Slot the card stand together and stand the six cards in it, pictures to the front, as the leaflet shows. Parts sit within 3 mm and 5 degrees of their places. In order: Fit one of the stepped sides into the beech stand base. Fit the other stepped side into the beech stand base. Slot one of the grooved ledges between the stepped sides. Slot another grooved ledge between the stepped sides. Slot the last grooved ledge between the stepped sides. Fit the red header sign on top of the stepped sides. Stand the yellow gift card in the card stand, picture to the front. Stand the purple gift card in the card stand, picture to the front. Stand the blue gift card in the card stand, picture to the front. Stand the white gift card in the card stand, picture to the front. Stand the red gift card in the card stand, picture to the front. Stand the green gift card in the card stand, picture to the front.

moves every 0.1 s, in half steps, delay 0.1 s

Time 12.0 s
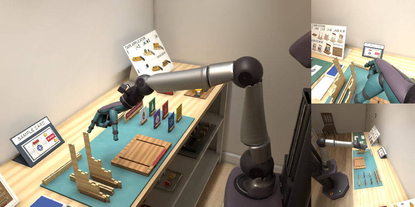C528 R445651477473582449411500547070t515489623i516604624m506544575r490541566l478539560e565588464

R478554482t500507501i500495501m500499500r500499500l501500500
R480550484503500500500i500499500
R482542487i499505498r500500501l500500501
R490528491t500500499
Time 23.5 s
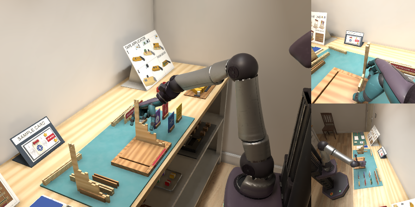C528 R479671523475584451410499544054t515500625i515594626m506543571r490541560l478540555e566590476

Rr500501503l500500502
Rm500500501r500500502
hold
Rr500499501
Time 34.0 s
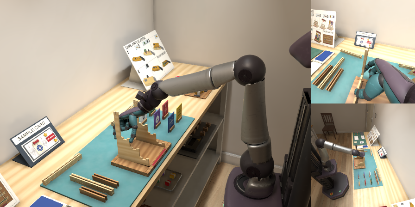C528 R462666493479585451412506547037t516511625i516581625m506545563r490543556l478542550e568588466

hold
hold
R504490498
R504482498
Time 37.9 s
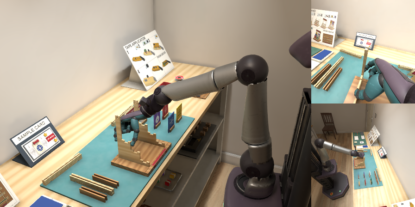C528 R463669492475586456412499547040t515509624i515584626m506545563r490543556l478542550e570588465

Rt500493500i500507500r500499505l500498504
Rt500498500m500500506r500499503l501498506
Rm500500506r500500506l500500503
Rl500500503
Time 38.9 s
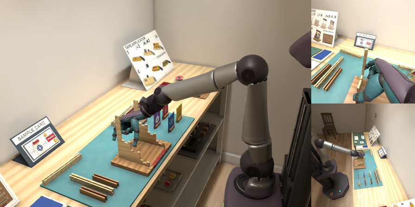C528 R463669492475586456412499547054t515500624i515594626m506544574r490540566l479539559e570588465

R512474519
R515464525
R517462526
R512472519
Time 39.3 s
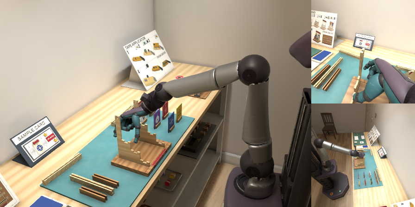C528 R464666495475586456412499547053t515500624i515594626m506543575r490540566l479539559e571588465

hold
hold
hold
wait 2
Rt500497500i502504500m499501511
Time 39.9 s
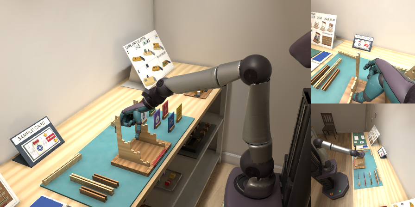C528 R465663497475586456412499547053t515500624i515594626m506543575r490540566l479539559e572587464

Rt500493500i505508500m499513534
Rt500490499i506511499m499544548
Rt501491498i507508498m501558538
Rm501544518
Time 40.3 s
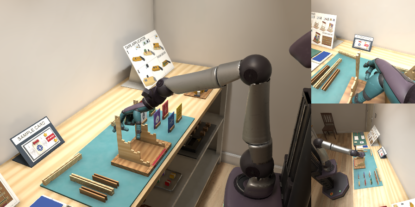C528 R465663497475586456412499547078t515492624i520604625m505567618r490540566l479539559e572587464

Rm501525501
Ri501503499m501511499
hold
hold
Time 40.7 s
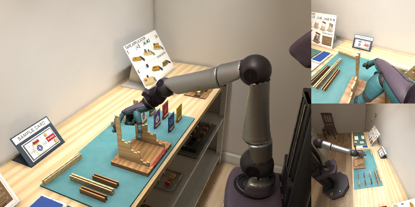C528 R465663497475586456412499547096t515488623i524602625m506604625r490540566l479539559e572587464

Rm500501500
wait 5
R500476497506492503500t500501501i500501500m500498500
R494450492513484504500t499505502i500497501m500495501
R488424486521476506500m500495500
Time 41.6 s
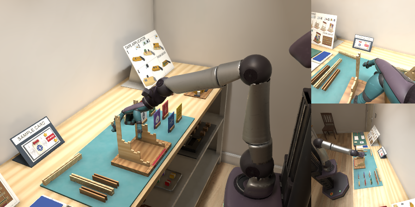C528 R465662497476587456411498546096t515488623i524604625m507605625r490540566l479539559e572587464

R482412478527470509500t500507501i500495500m500495500
R475416474530466509500t500505500i500497500m500496500
R472428469532462510500t500504500i500498499m500495500
R467450464532462510500t500504500i500496500m500495500
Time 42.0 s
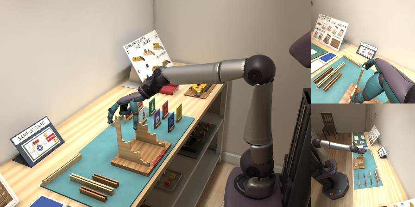C528 R462649494478591466405489530088t515496624i524599626m507599625r490540566l479539559e574587463

R465470462533460511500t500505500m500495500
R460486458533460511500i500495500m500495500
R457496458534462510500t500504500i500496500m500495500
R457504455534462510500t500505500i500496500m500495500
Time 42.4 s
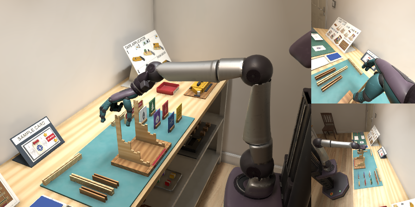C528 R456644488479595478402480506077t515501624i523593626m506593625r490540566l479539559e573587463

R457506455534462510500i500496500m500495500
R457510455533462511500t500504500i500496500m500495500
R457512455533462511500t500504500i500491500m500495500
R459516456533462511500t500504500i500496500m500495500
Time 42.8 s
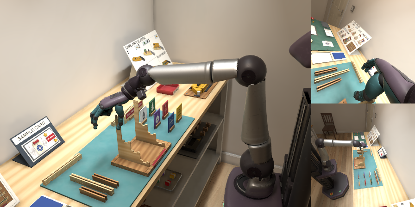C528 R448646482477597492405476481067t515506624i523588626m506587625r490540566l479539559e568588465

R457516455533460511500t500510500i500491500m500495500
R459520456533460511500t500504500i500496500m500495500
R459522456533460511500t500509500i500495500m500495500
R459524456533462511500t500503500i500495500m500495500
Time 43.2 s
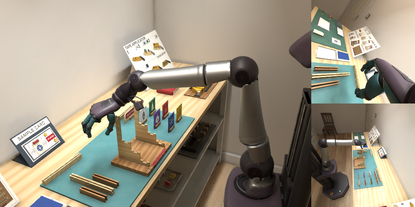C528 R441649475472596504413477457052t515513625i523580626m506581625r490540566l479539559e563589467

R460526455534462510500t500503500i500495500m500495500
R461532456533462509500t500503500i500495500m500495500
R463540460534462510500t500504500i500495500m500495500
R466556463532462510500t500504500
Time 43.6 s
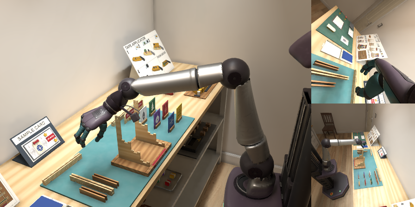C528 R434653469465592516426483435042t515517625i523574626m506574625r490540566l479539559e557591468

R470572467533462511500t500504500i500497500m500497500
R475590471532462510500i500498500
R481600477532464510500t500507499i500495499m500496499r500500498l500500499
R487596482526470507500t500502500i500498500m500499500r499500500l500499500
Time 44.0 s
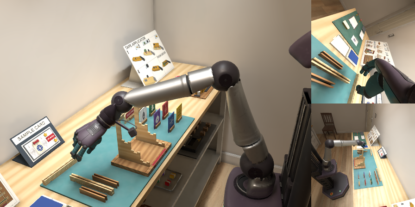C528 R428665463456587524442492419034t515522625i523571626m506571625r490540566l479539559e550594471

R490580488519476506500i500501500r500500501l500500501
R495552493512484505500r500500501l500500501
R498528496m500501500
R501510499
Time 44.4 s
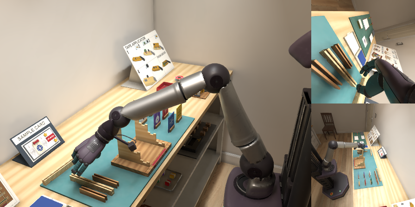C528 R426677462450582527453500412031t515524625i523570625m506570625r490540566l479539560e544598475

hold
hold
hold
hold
R497522503
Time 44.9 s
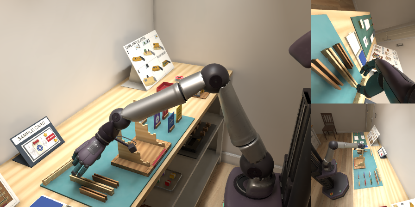C528 R426678461449582527454500411032t515524625i523571625m506571625r490540566l479539560e543598476

R492546506
R490562507
R490562507
R495550506
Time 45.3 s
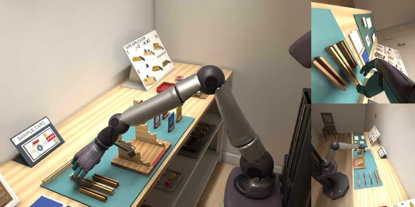C528 R425685462450582526454500411032t515524625i523571625m506571625r490540566l479539560e541600478

R497540503
hold
hold
R501502501
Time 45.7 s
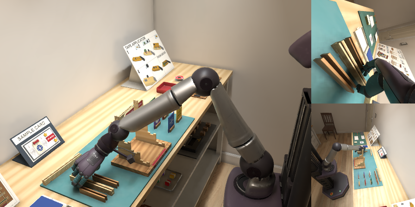C528 R424691462449582526454500411032t515524625i523571625m506571625r490540566l479539560e537603481

Rt500506500i501495500m500495500
hold
Ri500494500
Rt500505500i500493500m500495500
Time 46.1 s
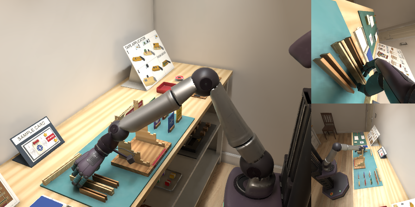C528 R424691462449582526453500412024t515528625i524569626m506566625r490540566l479539560e537603481

Rt500504500i500493499m500495500
Rt500504500i500493499m500495500
Rt500505500i500492499m500495500
Rt500503500m500499500
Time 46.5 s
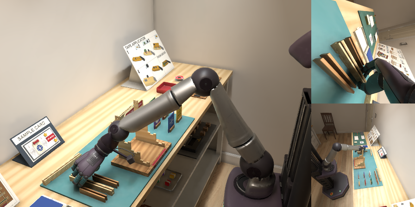C528 R424691462449582526453500412015t515532625i523562625m506562625r490540566l479539560e537603481

Rt500500499i500495500m500501500
R504500501501498499500t500506498i500498499m500497499l500500499
Rt501511496i500496498m500494497r500500497l500500498
Rt501515495i499495497m499493497l501500497
